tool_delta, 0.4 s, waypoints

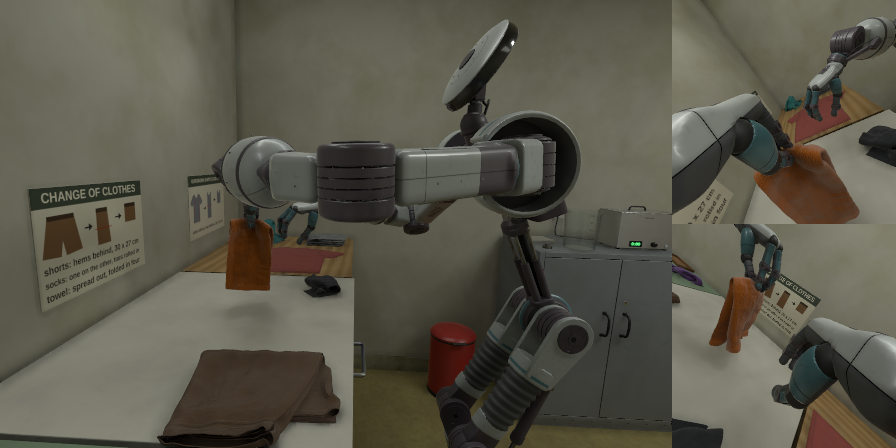R -149 267 1315, -39 91 -16, -84 -42 -34, 40, tips 22 28 153, 30 89 154, 6 89 154. L -248 174 1106, -6 91 41, 12 42 -90, 2, tips 21 -42 154, 31 -64 155, 6 -64 155. Base. Camera 1291, 0 16 99, 100 -2 0

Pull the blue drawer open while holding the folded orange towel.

R500500500500500500499t500499500i500500500m500501500 L528537479501501502498t505460483i497528487m500511493 B500500500
